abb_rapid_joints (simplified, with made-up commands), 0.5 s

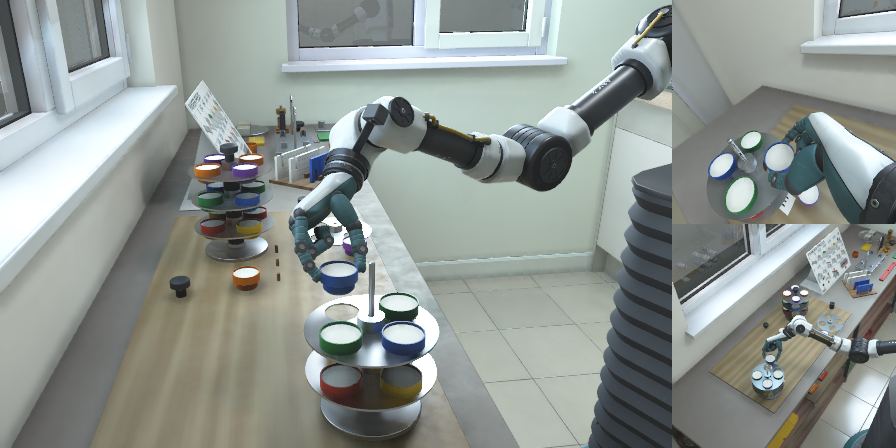R joints 56 6 60 37 -69 21, 731 -160 178, 9 69 -71, 99 -13 -1, 29, tips 15 16 124, 15 75 125, 6 45 62, -11 42 56, -22 42 51. Torso joints 316. Base. Camera 1083 428 504, -48 -80 -36, -85 52 -1
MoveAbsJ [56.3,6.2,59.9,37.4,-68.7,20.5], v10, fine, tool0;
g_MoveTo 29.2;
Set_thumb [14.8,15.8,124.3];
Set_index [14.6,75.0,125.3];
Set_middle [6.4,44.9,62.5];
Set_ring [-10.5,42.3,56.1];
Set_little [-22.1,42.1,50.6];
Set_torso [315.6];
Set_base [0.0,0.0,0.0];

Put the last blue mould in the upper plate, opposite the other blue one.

MoveAbsJ [60.0,4.4,51.3,39.0,-65.9,14.6], v80, fine, tool0;
g_MoveTo 13.7;
Set_thumb [15.8,30.9,122.2];
Set_index [16.1,60.8,123.1];
Set_middle [6.4,45.0,62.4];
Set_ring [-10.7,42.5,56.0];
Set_little [-21.7,42.1,50.5];
Set_base [0.0,-0.1,0.0];
